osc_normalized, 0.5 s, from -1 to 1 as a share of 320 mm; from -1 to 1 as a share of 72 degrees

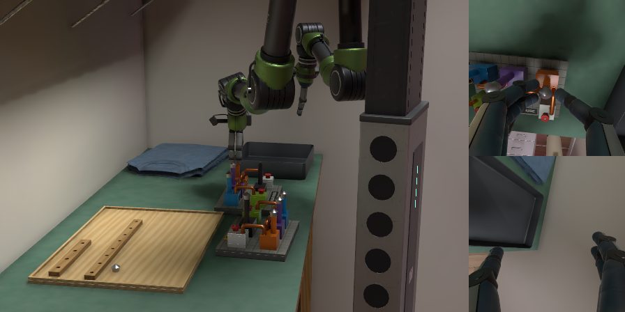R 320 -512 1094, 48 -57 -67, 43 -51 74, 126, tips 0 -75 146, 12 74 147, -12 74 147. L 394 -203 935, -1 4 -100, 25 -97 -4, 22, tips 0 20 145, 12 -19 147, -12 -19 147. Base. Camera -454 1718 1481, 39 -88 -25, -91 -41 0

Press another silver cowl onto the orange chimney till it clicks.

[0.000, 0.000, 0.000, 0.000, 0.000, 0.000, -1.00, 0.000, 0.000, 0.000, 0.000, 0.000, 0.000, 0.000, 0.000, 0.000, 0.009, -0.038, 0.053, -0.027, -0.004, 0.000, 0.63, 0.000, 0.000, 0.000, 0.000, 0.000, 0.000, 0.000, 0.000, 0.000, 0.000, 0.000, 0.000]
